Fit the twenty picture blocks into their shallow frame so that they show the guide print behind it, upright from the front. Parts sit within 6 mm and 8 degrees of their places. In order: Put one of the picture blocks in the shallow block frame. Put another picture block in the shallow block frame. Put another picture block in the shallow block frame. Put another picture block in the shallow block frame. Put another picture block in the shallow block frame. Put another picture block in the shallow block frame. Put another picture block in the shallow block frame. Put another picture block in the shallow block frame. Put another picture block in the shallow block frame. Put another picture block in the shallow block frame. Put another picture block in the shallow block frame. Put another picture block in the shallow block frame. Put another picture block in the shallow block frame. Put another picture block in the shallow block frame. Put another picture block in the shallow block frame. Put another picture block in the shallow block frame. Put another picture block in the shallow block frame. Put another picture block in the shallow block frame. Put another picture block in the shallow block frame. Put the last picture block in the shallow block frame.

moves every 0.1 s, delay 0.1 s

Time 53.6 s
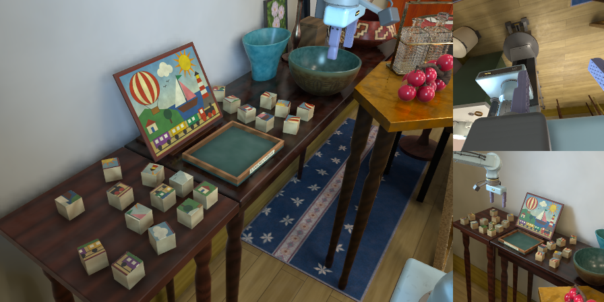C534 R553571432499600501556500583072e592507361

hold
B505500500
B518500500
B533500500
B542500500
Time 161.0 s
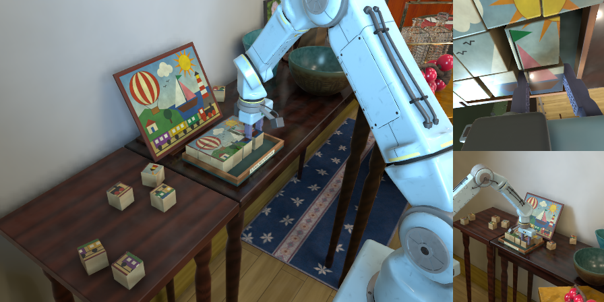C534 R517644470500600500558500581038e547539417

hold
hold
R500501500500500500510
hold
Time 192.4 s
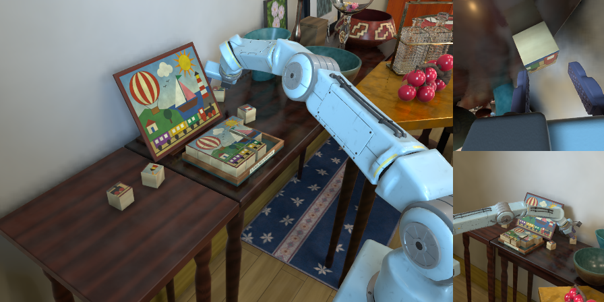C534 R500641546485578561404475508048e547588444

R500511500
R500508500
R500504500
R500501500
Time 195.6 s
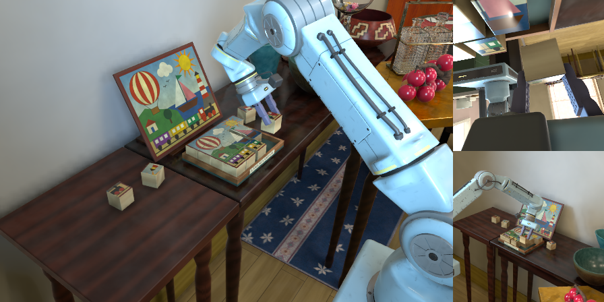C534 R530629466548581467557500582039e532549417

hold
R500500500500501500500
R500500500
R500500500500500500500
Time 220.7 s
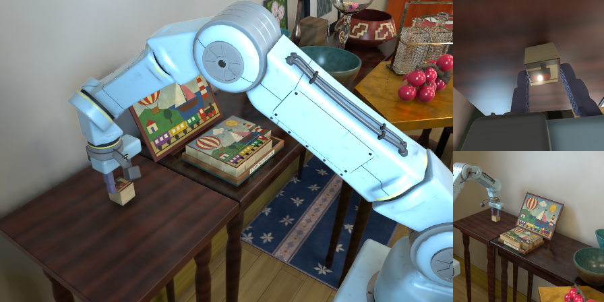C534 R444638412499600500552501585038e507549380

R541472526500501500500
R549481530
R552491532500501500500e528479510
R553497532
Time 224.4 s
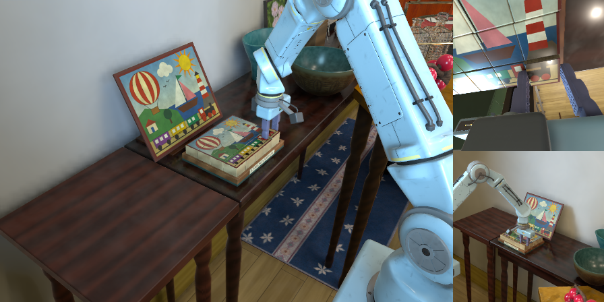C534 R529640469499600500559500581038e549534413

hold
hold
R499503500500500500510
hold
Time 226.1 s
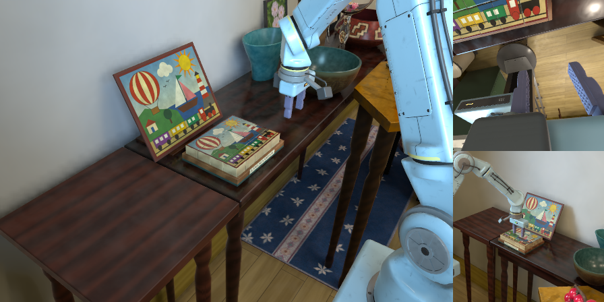C534 R542618459499600500559500581048e562518397

R517491487
R508498494
R503500498
hold
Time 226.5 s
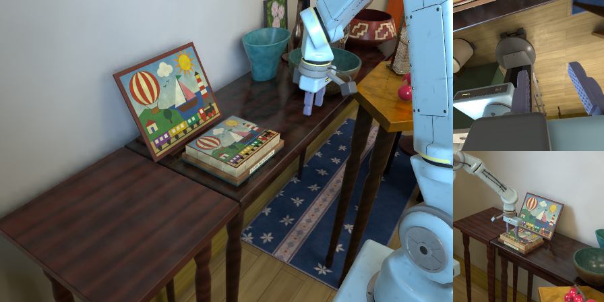C534 R550613453499600500559500581048e568514389

hold
hold
hold
hold
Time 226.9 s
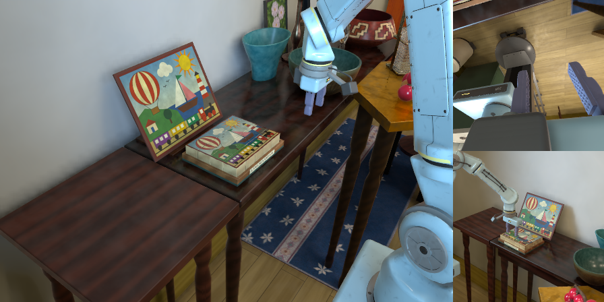C534 R551613453499600500559500581048e568514389

hold
hold
hold
hold
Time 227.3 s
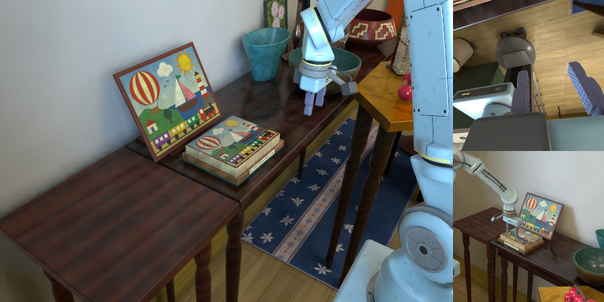C534 R551613453499600500559500581048e568514390

done
